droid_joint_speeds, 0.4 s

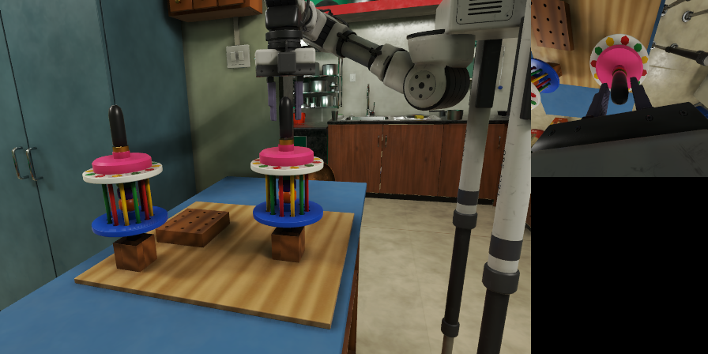R joints 36 113 -70 125 -60 91 162, 532 193 1121, 0 0 -100, -93 -37 0, 38. Torso joints 686. Base. Camera 351 862 1172, 31 -92 -25, -95 -31 -4

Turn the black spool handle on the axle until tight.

[-0.13, -0.33, 0.14, -0.01, -0.16, 0.32, -1.75, 0.66, 0.001, 0.000, 0.000, 0.000]
